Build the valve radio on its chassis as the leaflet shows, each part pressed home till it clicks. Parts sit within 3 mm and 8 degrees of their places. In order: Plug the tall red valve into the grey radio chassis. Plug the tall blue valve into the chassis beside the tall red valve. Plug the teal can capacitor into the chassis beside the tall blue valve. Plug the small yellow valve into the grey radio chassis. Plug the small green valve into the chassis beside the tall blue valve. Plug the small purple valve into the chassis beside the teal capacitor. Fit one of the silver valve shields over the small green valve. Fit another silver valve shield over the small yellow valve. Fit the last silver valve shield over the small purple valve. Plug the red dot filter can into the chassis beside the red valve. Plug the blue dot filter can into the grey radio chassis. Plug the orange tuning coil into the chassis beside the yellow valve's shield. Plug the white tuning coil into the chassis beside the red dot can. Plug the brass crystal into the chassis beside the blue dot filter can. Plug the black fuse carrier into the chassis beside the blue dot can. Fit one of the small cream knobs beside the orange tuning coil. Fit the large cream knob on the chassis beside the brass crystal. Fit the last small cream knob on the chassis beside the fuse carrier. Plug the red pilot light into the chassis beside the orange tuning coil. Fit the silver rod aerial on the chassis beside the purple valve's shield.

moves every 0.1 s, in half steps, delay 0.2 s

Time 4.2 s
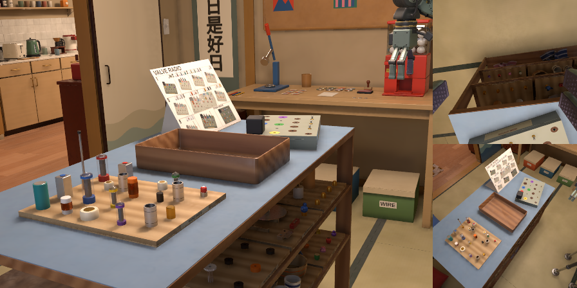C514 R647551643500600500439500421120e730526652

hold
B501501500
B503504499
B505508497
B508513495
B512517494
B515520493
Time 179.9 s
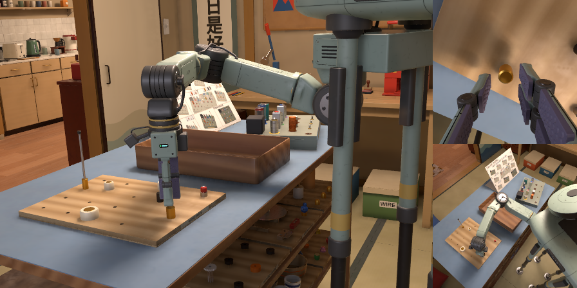C514 R471592506500600500498500600033e495530593

R502530500
R502514500
R500504500
hold
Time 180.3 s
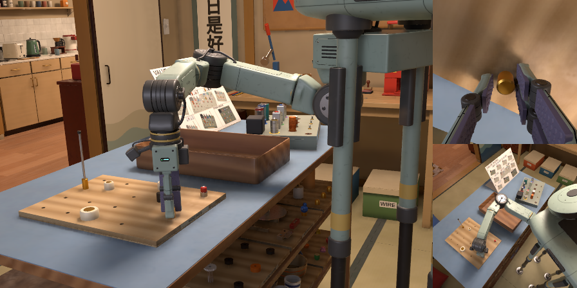C514 R471599506500600500498500600027e494533594

R500500500500500500473
hold
hold
hold
hold
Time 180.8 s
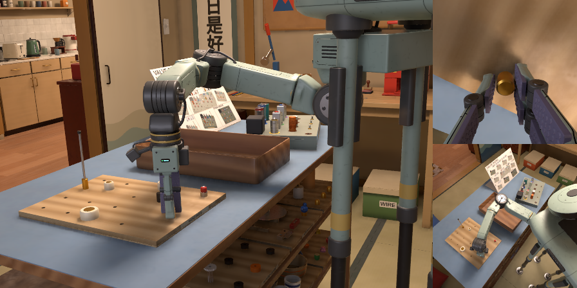C514 R471599506500600500498500600020e494533594

hold
hold
hold
R498474500
R501450504
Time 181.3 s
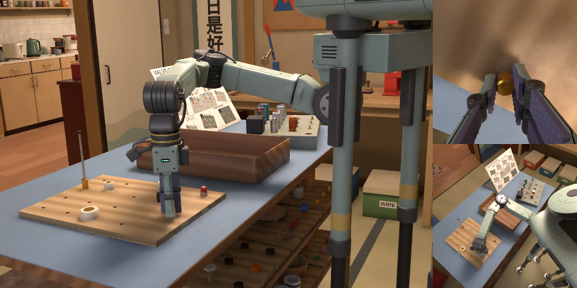C514 R471599506500600500498500600018e494533594

R512444520
R523454541
R533464567
R543470584
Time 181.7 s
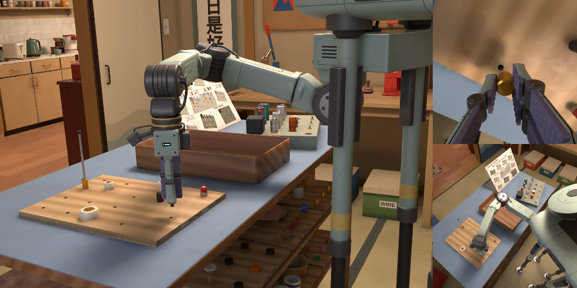C514 R473590509499600500498500600018e496529595

R550474593e555496588
R552478596
R552484596
R552484598
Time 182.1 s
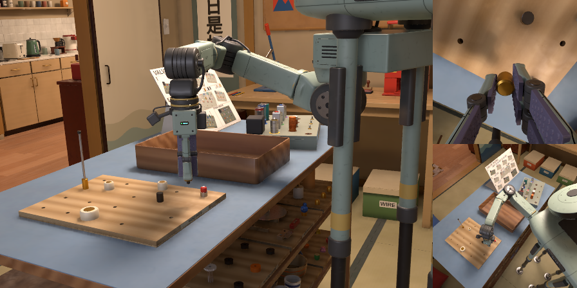C514 R482584527499600499498500600018e506526612

R550484595
R552486598
R552488598e595524573
R550488595e596530565
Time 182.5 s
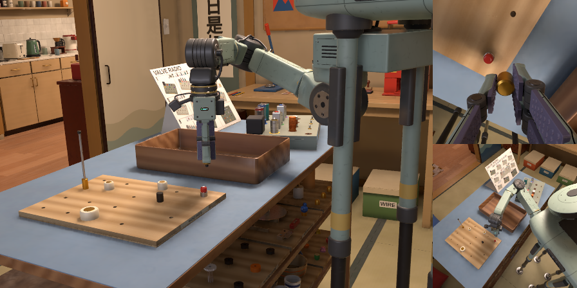C514 R493580548499600500498500600018e522527630

R550490595e605524556
R552490598e629500547
R552490598e638498539
R550490595e642490523
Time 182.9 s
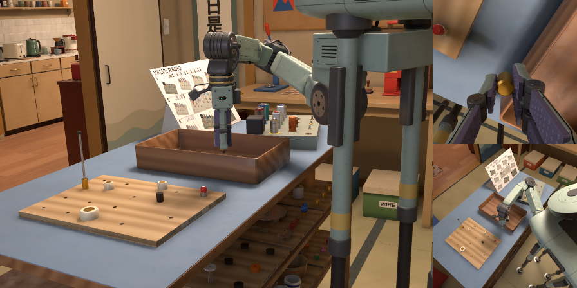C514 R503578568499600500498500600018e544532645

R550490597e640500512
R552490598e643500501
R552492596e643494487
R550492595e635486474
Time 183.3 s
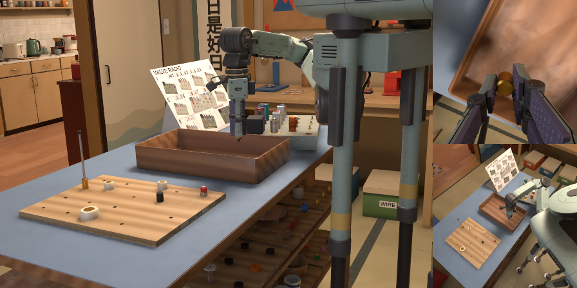C514 R514575589499600500498500600018e575532651

R552490598e628486463
R550492595e608498462
R550492597e597494456
R550492597e584496457
